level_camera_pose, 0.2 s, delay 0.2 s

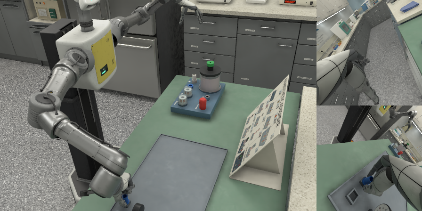R -182 916 756, 15 99 -2, 9 0 100, 14, tips 15 29 134, 17 72 136, 7 47 80, -11 43 71. L 153 679 1889, -1 100 0, -100 -1 -5, 104, tips 9 10 133, 25 -112 135, 7 -113 135, -11 -113 131. Base. Camera 954, -4 56 83, 100 7 0
R454729439515599498509500600014t500500500i500500500m500500500r500500500 L538670722499600500400499495104t500500500i500500500m500500500r500500500 B500500500

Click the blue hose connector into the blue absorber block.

R454729439515599498509500600000t501507500i500492500r500500499
